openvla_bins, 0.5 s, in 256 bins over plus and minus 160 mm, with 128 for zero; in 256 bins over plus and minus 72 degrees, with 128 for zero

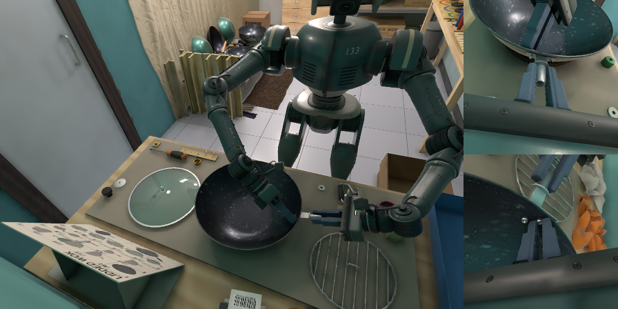R 173 186 727, 70 71 -4, 3 -8 -100, 7. L 243 178 708, -79 12 60, 39 -67 64, 14. Base. Camera 748, -10 -71 -69

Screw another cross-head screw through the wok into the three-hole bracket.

128 128 128 128 128 128 35 128 128 128 128 128 128 0 128 128 128
